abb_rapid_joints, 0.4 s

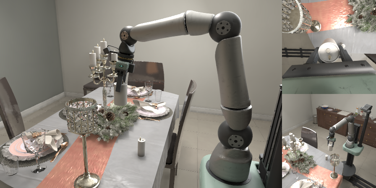R joints 5 8 -7 95 4 68 -19, 518 -79 427, 17 2 -98, 11 -99 0, 59. Torso joints 524. Base. Camera 209 733 680, 24 -92 -31, -97 -26 2
MoveAbsJ [4.5,7.6,-6.9,94.7,4.1,68.2,-18.7], vmax, fine, tool0;
g_MoveTo 58.9;
Set_torso [524.2];
Set_base [0.0,0.0,0.0];

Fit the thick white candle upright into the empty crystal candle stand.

MoveAbsJ [-1.6,11.0,-3.1,81.0,1.8,78.1,-8.3], vmax, fine, tool0;
g_MoveTo 49.0;
Set_base [0.0,0.1,0.0];
